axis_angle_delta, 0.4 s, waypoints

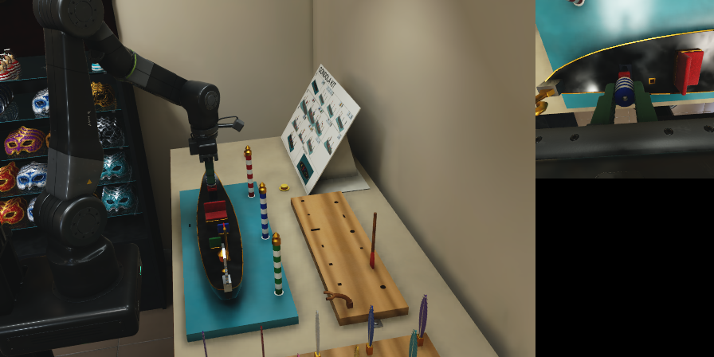R 380 200 137, 0 0 -100, 0 -100 0, 21. Base. Camera 353 -1007 805, 13 86 -50, 98 -18 -5

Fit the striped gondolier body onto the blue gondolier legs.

position: 0.0 0.0 -0.8; rotation: 0.86 -0.51 -0.02 0.1; gripper: 0.0
